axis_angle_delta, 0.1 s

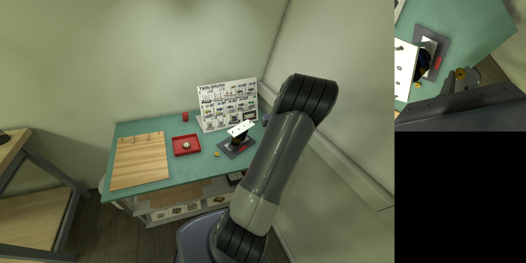R 419 -372 970, 0 0 -100, -48 -88 0, 25. Base. Head -16 46. Camera 18 130 1543, 67 -19 -72, -28 -96 0

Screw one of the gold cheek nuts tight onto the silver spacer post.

position: 0.1 0.1 2.6; rotation: 0.00 0.00 1.00 25.5; gripper: 1.6
head: -0.2 -0.1
